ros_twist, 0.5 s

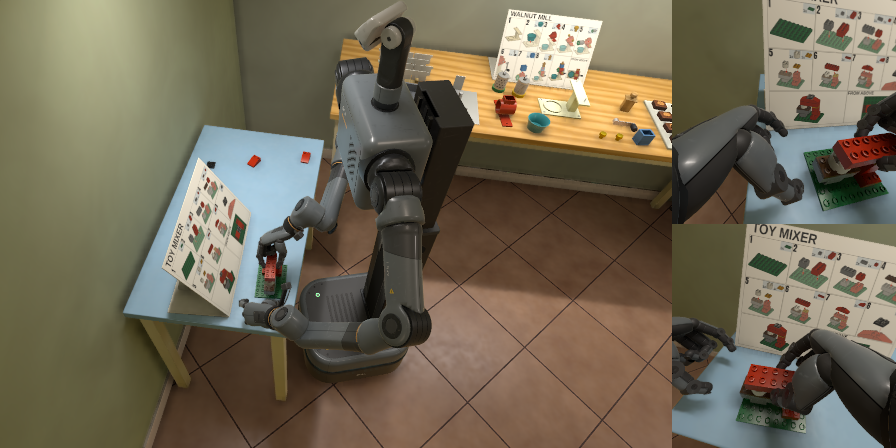R 354 70 101, 11 43 -90, 92 -40 -7, 14, tips 16 25 123, 25 66 125, 6 45 64, -14 43 56. L 401 185 65, -16 -62 -76, -99 12 12, 45, tips 17 -4 122, 27 -88 123, 6 -44 75, -13 -40 67. Base. Camera 399 868 1328, -18 -59 -79, -98 20 7

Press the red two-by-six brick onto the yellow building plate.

right_twist: {linear: {x: 0.004, y: -0.003, z: -0.020}, angular: {x: 0.00, y: 0.02, z: -0.03}}
right_gripper: {position: 0.000}
right_thumb: {thumb_x: 0.000, thumb_y: 0.000, thumb_z: 0.000}
right_index: {index_x: 0.000, index_y: 0.000, index_z: 0.000}
right_middle: {middle_x: 0.000, middle_y: 0.000, middle_z: 0.000}
right_ring: {ring_x: 0.000, ring_y: 0.000, ring_z: 0.000}
left_twist: {linear: {x: 0.000, y: 0.000, z: 0.000}, angular: {x: 0.00, y: 0.00, z: 0.00}}
left_gripper: {position: 0.045}
left_thumb: {thumb_x: 0.000, thumb_y: 0.000, thumb_z: 0.000}
left_index: {index_x: 0.000, index_y: 0.000, index_z: 0.000}
left_middle: {middle_x: 0.000, middle_y: 0.000, middle_z: 0.000}
left_ring: {ring_x: 0.000, ring_y: 0.000, ring_z: 0.000}
cmd_vel: {linear: {x: 0.000, y: 0.000}, angular: {z: 0.000}}
